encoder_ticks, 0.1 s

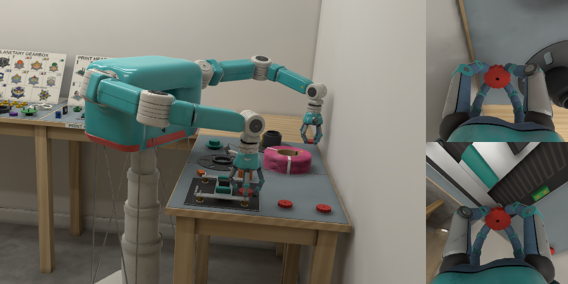R joints 85 33 -81 73 -88 81 -158, 536 -117 917, 0 0 -100, 83 56 0, 39, tips 0 -24 123, 27 0 122, 0 28 123, -26 0 123. L joints 58 87 -67 82 -83 78 -98, 443 560 923, -1 0 -100, -27 -96 0, 39, tips 0 26 122, 26 0 122, 0 -26 122, -26 0 122. Torso joints 448. Base. Camera 1240 -1338 1471, -54 79 -28, 81 58 6
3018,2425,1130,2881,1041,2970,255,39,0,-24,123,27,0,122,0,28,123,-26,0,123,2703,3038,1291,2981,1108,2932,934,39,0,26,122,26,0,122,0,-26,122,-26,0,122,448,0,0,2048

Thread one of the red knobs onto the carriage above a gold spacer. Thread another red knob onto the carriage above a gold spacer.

3014,2424,1128,2879,1038,2965,254,24,0,-6,115,3,0,111,0,2,112,-2,0,112,2702,3038,1291,2981,1108,2931,934,24,0,10,115,2,0,111,1,-2,111,-4,0,112,448,0,0,2048
